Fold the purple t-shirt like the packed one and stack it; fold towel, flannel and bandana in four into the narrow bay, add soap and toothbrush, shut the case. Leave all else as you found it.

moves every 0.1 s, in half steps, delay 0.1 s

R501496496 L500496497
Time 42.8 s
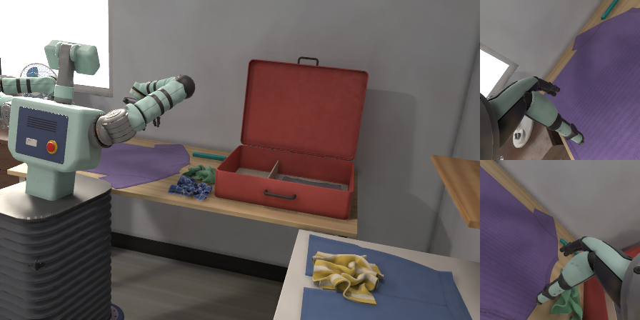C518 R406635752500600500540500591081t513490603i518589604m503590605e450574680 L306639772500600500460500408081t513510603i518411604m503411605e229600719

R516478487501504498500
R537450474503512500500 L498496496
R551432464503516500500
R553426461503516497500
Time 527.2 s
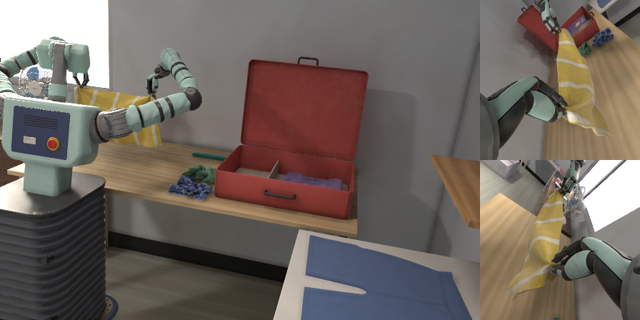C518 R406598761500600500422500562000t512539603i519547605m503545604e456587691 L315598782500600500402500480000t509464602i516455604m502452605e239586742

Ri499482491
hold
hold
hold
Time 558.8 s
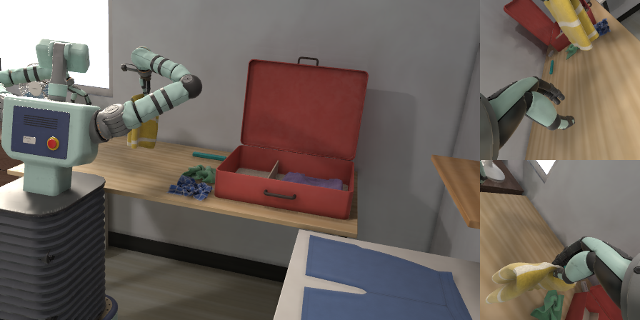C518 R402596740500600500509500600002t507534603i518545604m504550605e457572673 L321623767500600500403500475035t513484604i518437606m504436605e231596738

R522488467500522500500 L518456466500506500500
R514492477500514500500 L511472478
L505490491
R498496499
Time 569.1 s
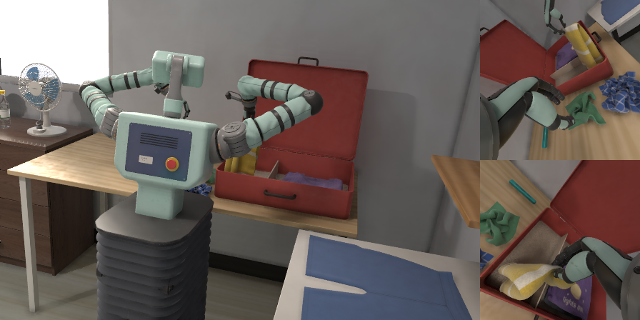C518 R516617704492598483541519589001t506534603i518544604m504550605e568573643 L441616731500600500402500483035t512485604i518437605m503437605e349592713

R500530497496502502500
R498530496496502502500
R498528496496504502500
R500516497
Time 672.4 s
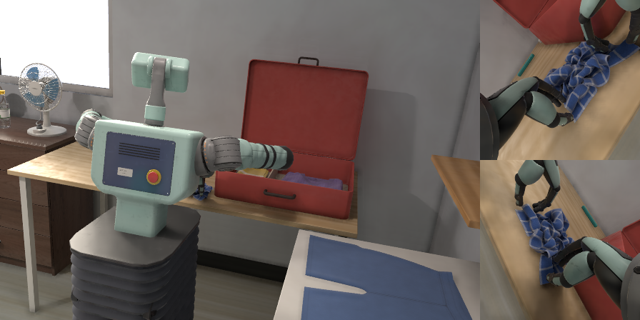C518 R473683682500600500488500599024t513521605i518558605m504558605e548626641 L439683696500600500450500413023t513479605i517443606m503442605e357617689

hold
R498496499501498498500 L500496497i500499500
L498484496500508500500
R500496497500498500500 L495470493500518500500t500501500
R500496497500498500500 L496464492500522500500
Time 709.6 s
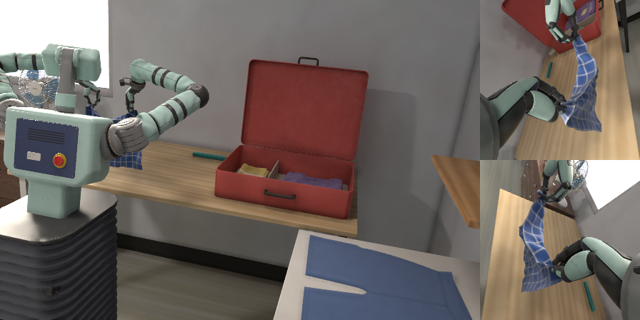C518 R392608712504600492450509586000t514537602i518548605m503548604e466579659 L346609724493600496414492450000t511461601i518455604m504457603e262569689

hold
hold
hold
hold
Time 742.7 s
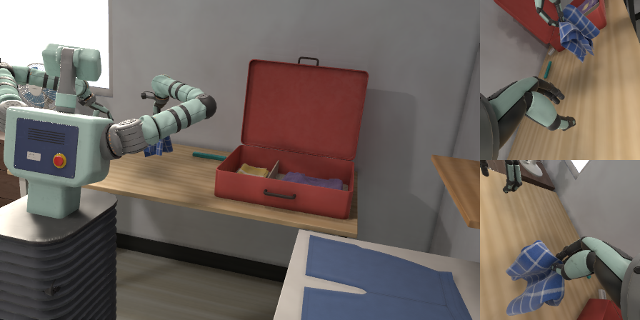C518 R418623727500599490481510598000t516540602i519550606m503540602e473586655 L355634736500600500412500453039t512486605i518435606m503435605e267578698

R541480482498528499500 L518486494i500499500
R541480482497528497500 L518486494500502500500m500498500
R541480482497530497500 L518486494m500499500
R541482482497530497500 L518486494t500501500i500499500m500499500
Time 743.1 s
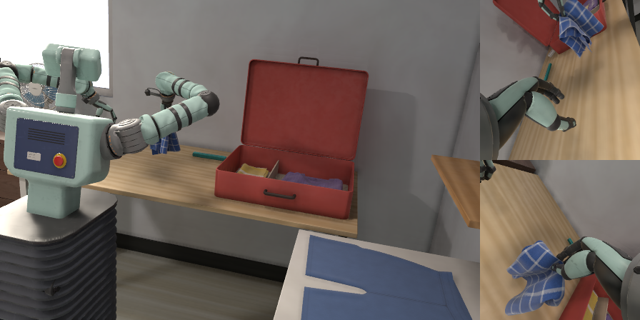C518 R428619724498599488504512599000t515540602i518550606m503540602e475582649 L359632736499600499411499454042t512488605i518434606m503433605e270577700

R538482482497528497500 L516486493501502498500e517490504
R537482484497528497500i499478490 L515486494
R522486489498518499500
R507492495 L503496497
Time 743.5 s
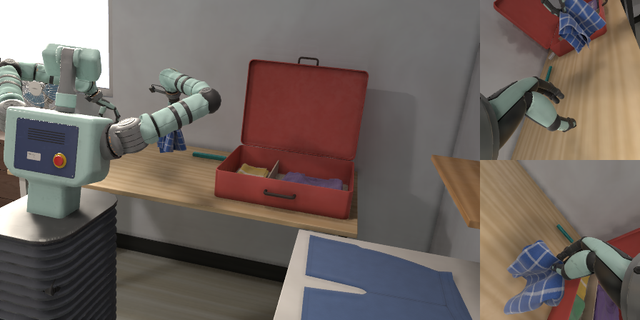C518 R436616720497599487525514596000t515540602i517550606m503540602e477578644 L363630735500600500411500454043t512489605i518433606m503433605e273574700

hold
hold
hold
hold
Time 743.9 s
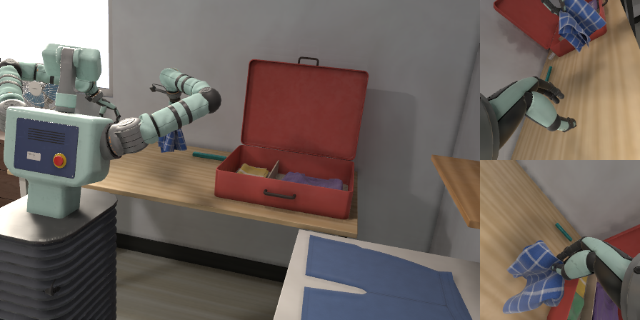C518 R437616720497599487526514596000t515540602i517550606m503540602e477578644 L363630735500600500411500454043t512489605i518433606m503433605e273574700

R497498497
R494498498
hold
R498498499
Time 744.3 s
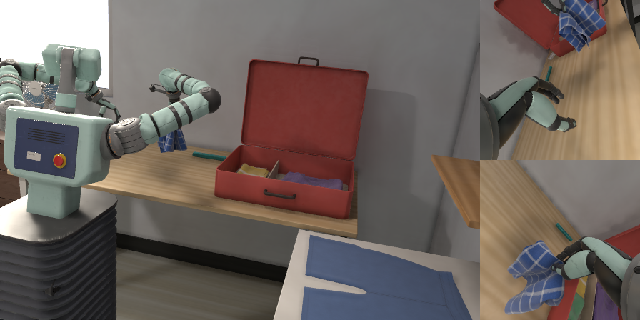C518 R436616720497599487525514596000t515540602i517550606m503540602e477578644 L363630735500600500411500454043t512489605i518433606m503433605e273574700

hold
hold
hold
B502495500
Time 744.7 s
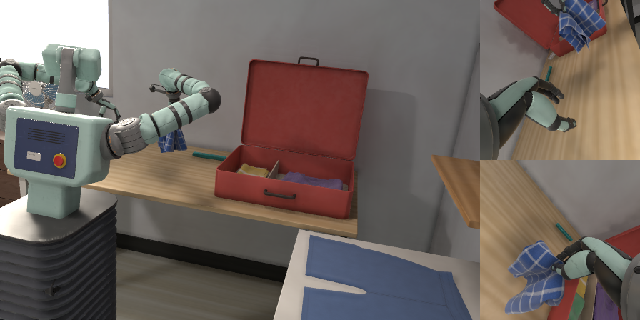C518 R436616720497599487525514596000t515540602i517550606m503540602e477578644 L363630735500600500411500454043t512489605i518433606m503433605e273574700

B506486500
B510477500
B514468500
B518460500
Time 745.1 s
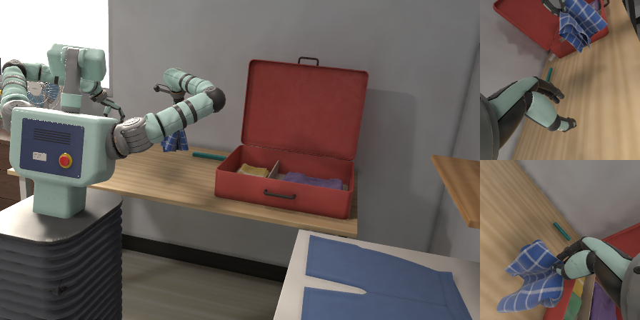C518 R443616721497599487526514596000t515540602i517550606m503540602e483578645 L370630736501600500411500454043t512489605i518433606m503433605e280574701

B521453499
B524447499
B526443500
B526441500
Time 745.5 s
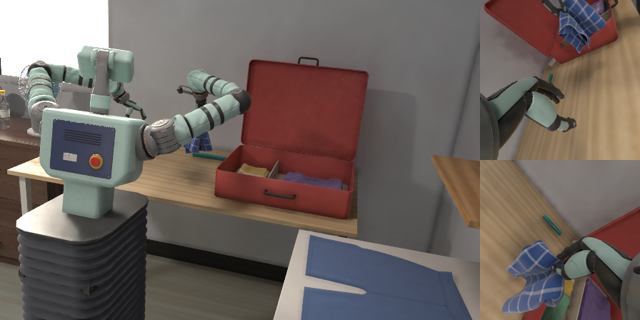C518 R467616725497599487526514596000t515540602i517550606m503540602e505578649 L394630740500600500411500455043t512489605i518433606m503433605e302574705

B526440499
B527440499
B526443500
B523447500
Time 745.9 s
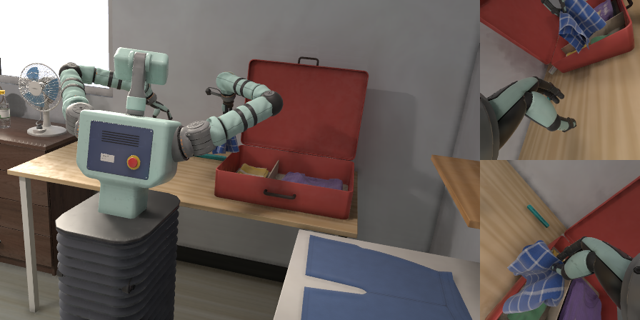C518 R497616730497599487526514596000t515540602i517550606m503540602e533578653 L424629744500600500411500455043t512489605i518433606m503433605e330574710

B521453499
B518459499
B515467500
B511476500
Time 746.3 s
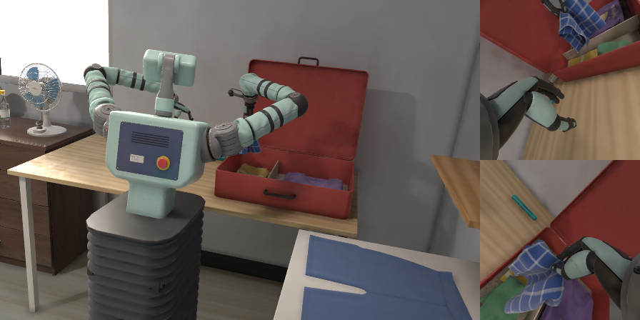C518 R519617733497599487526514596000t515540602i517550606m503540602e556578656 L446630748500600500411500455043t512489605i518433606m503433605e353574713

B506485500
hold
hold
hold
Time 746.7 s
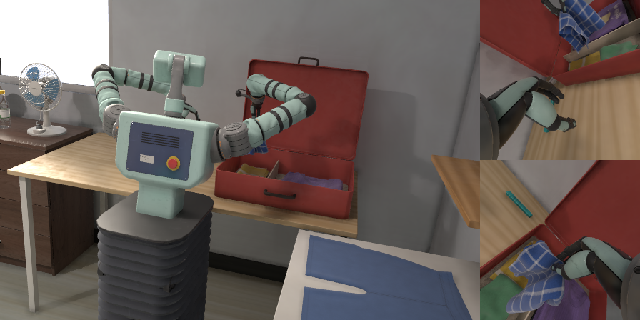C518 R524616734497599487526514596000t515540602i517550606m503540602e564578658 L451630749500600500411500455043t512489605i518433606m503433605e361574714

hold
hold
hold
hold
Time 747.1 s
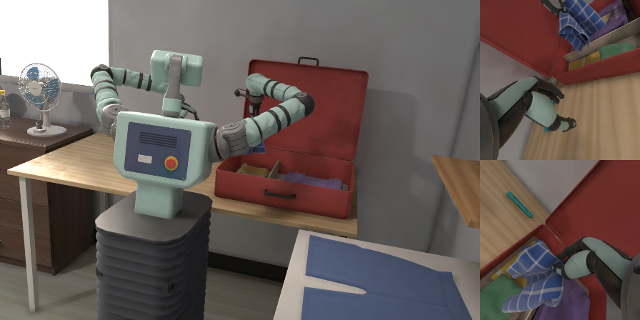C518 R524616734497599486526514596000t515540602i517550606m503540602e564578658 L451630749500600500411500455043t512489605i518433606m503433605e361574714

hold
hold
hold
hold
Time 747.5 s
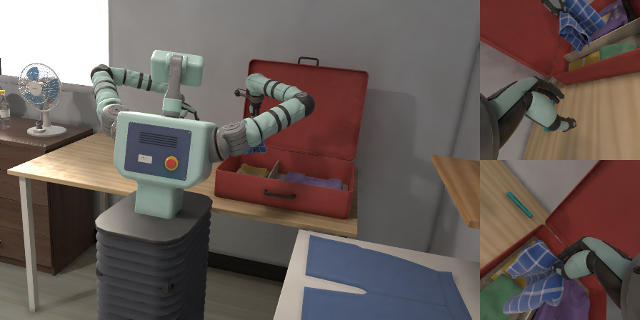C518 R524616734497599487526514596000t515540602i517550606m503540602e564578657 L451629748500600500411500455043t512489605i518433606m503433605e361574714

hold
hold
hold
hold
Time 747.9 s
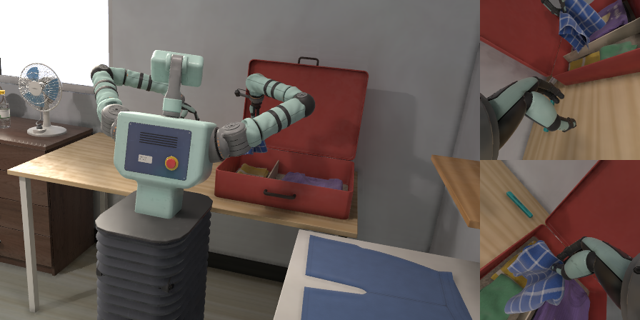C518 R524616734497599487526514596000t515540602i517550606m503540602e564578657 L451630749500600500411500455043t512489605i518433606m503433605e361574714

hold
hold
hold
hold
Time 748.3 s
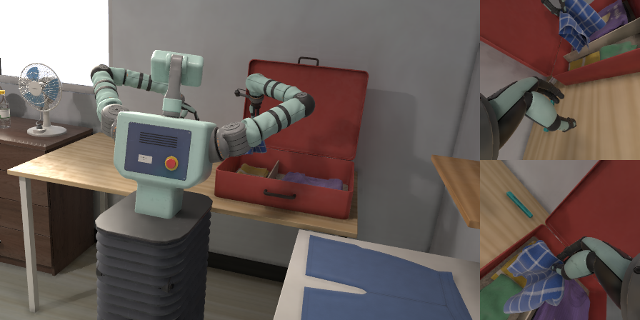C518 R524616734497599487526514596000t515540602i517550606m503540602e564578657 L451630749500600500411500455043t512489605i518433606m503433605e361574714

hold
hold
hold
hold
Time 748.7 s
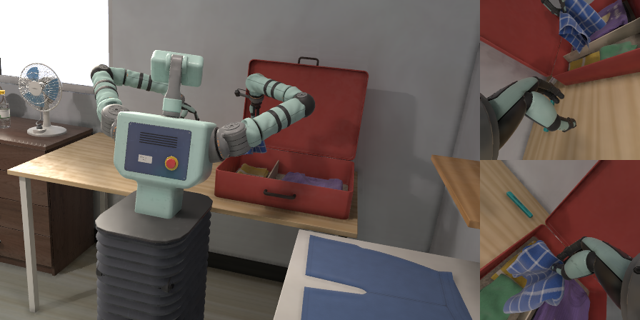C518 R524616734497599487526514596000t515540602i517550606m503540602e564578657 L451630749500600500411500455043t512489605i518433606m503433605e361574714

R500514500
R499530502503500500500
R497536503506500499500
R499536504
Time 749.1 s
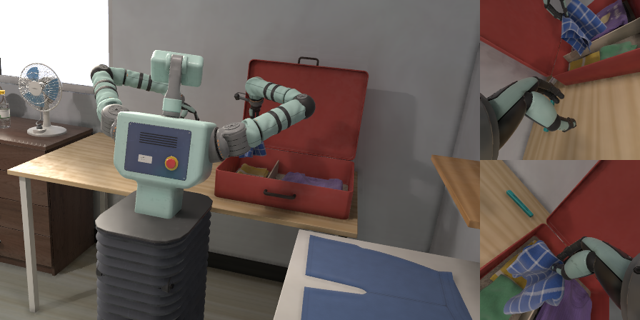C518 R524621735497599488526513596000t515540602i517550606m503540602e565580658 L451630749500600500411500455043t512489605i518433606m503433605e361574714

R499534504503500500500
R497534503504498498500
R499536502504498498500
R499534502506500499500
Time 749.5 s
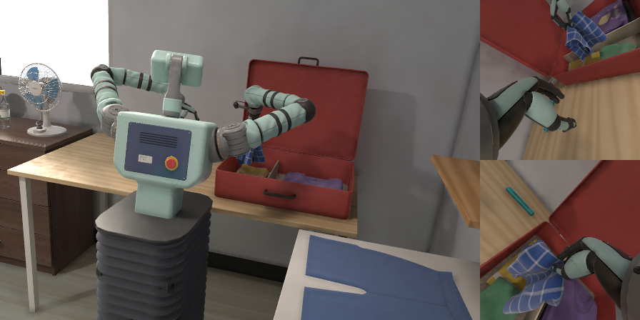C518 R523630736498600490525510596000t515540602i517550606m503540602e566583659 L451630749500600500411500455043t512489605i518433606m503433605e361574714

R497534503
R497532503503500500500
R499518502
hold
